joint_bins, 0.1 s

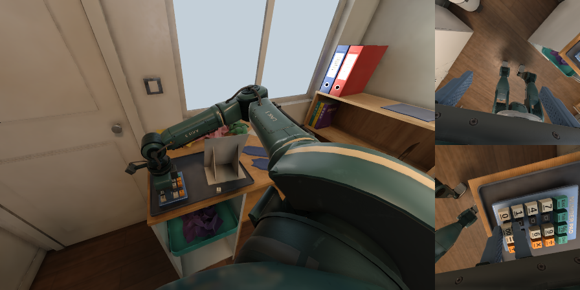R joints 97 44 -111 108 -91 73 0, 431 -184 57, 0 0 -100, 89 -46 0, 18. L joints 137 42 -109 107 -53 94 -119, 380 170 335, 0 0 -100, 0 -100 0, 110. Torso joints 459. Base. Head -48 36. Camera 88 -65 502, 54 -60 -59, -74 -67 0

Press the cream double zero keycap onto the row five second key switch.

127 128 128 127 127 127 128 36 128 128 128 128 128 128 128 255 128 128 128 128 128 128
